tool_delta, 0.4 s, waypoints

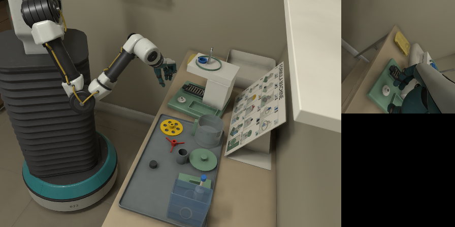R 56 707 990, 30 95 -8, 38 -5 92, 36, tips 15 22 124, 24 73 125, 6 73 125, -10 41 65, -21 39 58. Base. Camera 1633, 7 67 74, 99 -11 0

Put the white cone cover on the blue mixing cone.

R488534590506518506499t500499500i500500500m500499500r500500501l500499501 B500500500
